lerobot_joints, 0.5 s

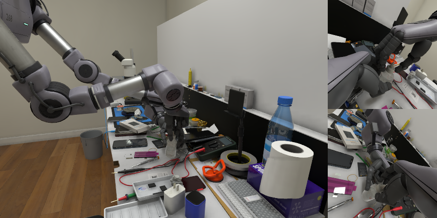R joints 19 -10 87 20 -83 -52, 542 -111 87, 0 1 -100, 58 82 0, 31, tips 15 24 124, 23 70 126, 5 70 125, -11 40 66, -27 38 59. L joints 34 -14 37 61 -59 -26, 540 -104 46, -36 -79 -49, -91 42 -1, 31, tips 21 -24 124, 23 -71 126, 5 -68 125, -12 -43 56, -28 -40 50. Torso joints 493. Base. Camera 319 -733 378, 28 92 -28, 96 -29 -1
{"right_j1.pos": 19.0, "right_j2.pos": -10.4, "right_j3.pos": 86.9, "right_j4.pos": 19.5, "right_j5.pos": -83.2, "right_j6.pos": -51.6, "right_grip.pos": 32, "right_thumb_x.pos": 15.0, "right_thumb_y.pos": 23.8, "right_thumb_z.pos": 124.1, "right_index_x.pos": 22.5, "right_index_y.pos": 69.8, "right_index_z.pos": 125.7, "right_middle_x.pos": 5.0, "right_middle_y.pos": 70.2, "right_middle_z.pos": 125.4, "right_ring_x.pos": -11.3, "right_ring_y.pos": 39.8, "right_ring_z.pos": 65.5, "right_little_x.pos": -27.0, "right_little_y.pos": 37.5, "right_little_z.pos": 59.2, "left_j1.pos": 34.3, "left_j2.pos": -13.6, "left_j3.pos": 37.3, "left_j4.pos": 61.5, "left_j5.pos": -58.7, "left_j6.pos": -26.2, "left_grip.pos": 32, "left_thumb_x.pos": 21.4, "left_thumb_y.pos": -24.1, "left_thumb_z.pos": 123.8, "left_index_x.pos": 22.7, "left_index_y.pos": -71.4, "left_index_z.pos": 125.6, "left_middle_x.pos": 5.0, "left_middle_y.pos": -68.0, "left_middle_z.pos": 125.2, "left_ring_x.pos": -11.8, "left_ring_y.pos": -42.8, "left_ring_z.pos": 55.7, "left_little_x.pos": -27.7, "left_little_y.pos": -40.0, "left_little_z.pos": 50.4, "t1.pos": 492.9, "forward.pos": 0.0, "left.pos": 0.0, "turn_left.pos": 0.0}

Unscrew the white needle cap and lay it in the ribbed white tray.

{"right_j1.pos": 19.1, "right_j2.pos": -10.4, "right_j3.pos": 86.9, "right_j4.pos": 19.5, "right_j5.pos": -83.3, "right_j6.pos": -51.7, "right_grip.pos": 33, "right_thumb_x.pos": 14.8, "right_thumb_y.pos": 24.0, "right_thumb_z.pos": 124.1, "right_index_x.pos": 22.9, "right_index_y.pos": 69.8, "right_index_z.pos": 125.7, "right_middle_x.pos": 5.0, "right_middle_y.pos": 70.1, "right_middle_z.pos": 125.4, "right_ring_x.pos": -11.5, "right_ring_y.pos": 39.8, "right_ring_z.pos": 65.4, "right_little_x.pos": -27.3, "right_little_y.pos": 37.5, "right_little_z.pos": 58.6, "left_j1.pos": 32.3, "left_j2.pos": -14.2, "left_j3.pos": 41.5, "left_j4.pos": 58.6, "left_j5.pos": -59.7, "left_j6.pos": -23.1, "left_grip.pos": 35, "left_thumb_x.pos": 21.4, "left_thumb_y.pos": -22.7, "left_thumb_z.pos": 123.9, "left_index_x.pos": 22.7, "left_index_y.pos": -73.6, "left_index_z.pos": 126.3, "left_middle_x.pos": 5.0, "left_middle_y.pos": -70.2, "left_middle_z.pos": 125.4, "left_ring_x.pos": -11.7, "left_ring_y.pos": -42.8, "left_ring_z.pos": 55.6, "left_little_x.pos": -27.3, "left_little_y.pos": -39.2, "left_little_z.pos": 51.0, "t1.pos": 492.5, "forward.pos": 0.0, "left.pos": 0.0, "turn_left.pos": 0.0}
